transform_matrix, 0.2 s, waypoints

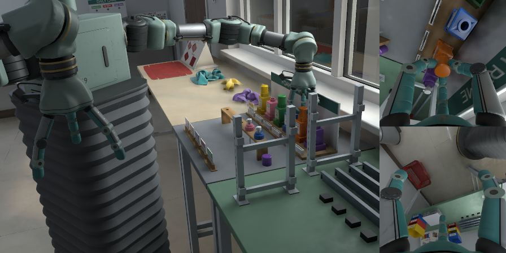R 435 -288 334, 0 0 -100, 0 100 0, 142, tips 0 -82 147, 71 41 147, -71 41 147. L 452 631 122, 1 0 -100, -39 92 0, 25, tips 0 20 145, 18 -10 145, -19 -10 144. Base. Camera 1024 -613 620, -63 68 -37, 76 65 -9
right matrix: -1.000 0.000 0.000 0.435 0.000 1.000 0.003 -0.288 0.000 0.003 -1.000 0.334; gripper: 0.142; thumb: 0.000 -0.082 0.147; index: 0.071 0.041 0.147; middle: -0.071 0.041 0.147
left matrix: -0.919 -0.394 0.007 0.452 -0.394 0.919 0.004 0.631 -0.008 0.001 -1.000 0.122; gripper: 0.025; thumb: 0.000 0.020 0.145; index: 0.018 -0.010 0.145; middle: -0.019 -0.010 0.144
base: 0.000 0.000 0.000

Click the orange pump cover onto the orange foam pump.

right matrix: -1.000 0.000 -0.002 0.437 0.000 1.000 0.001 -0.286 0.002 0.001 -1.000 0.333
left matrix: -0.921 -0.389 -0.002 0.452 -0.389 0.921 0.000 0.630 0.002 0.001 -1.000 0.118; gripper: 0.010; thumb: 0.000 -0.008 0.129; index: -0.016 0.010 0.120; middle: 0.015 0.008 0.120
